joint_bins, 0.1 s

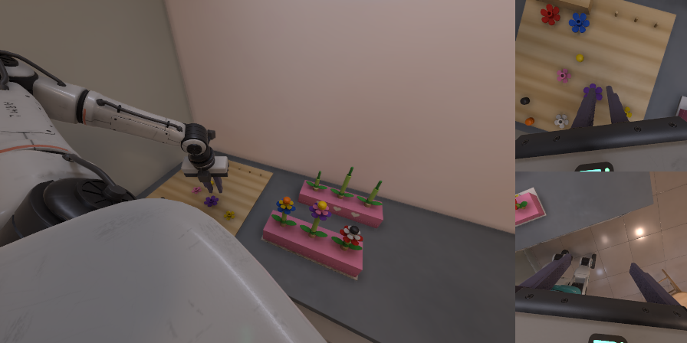R joints -29 130 54 112 128 -92 51, 365 -246 339, 0 0 -100, 0 -100 0, 128. L joints 37 111 -64 126 71 -55 80, 299 528 78, 19 22 -96, 78 -63 1, 24. Torso joints 391. Base. Head 51 40. Camera 123 66 550, 48 60 -64, 78 -63 0

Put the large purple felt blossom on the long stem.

128 128 128 128 128 128 128 255 128 131 125 126 130 133 126 48 128 128 128 128 128 128
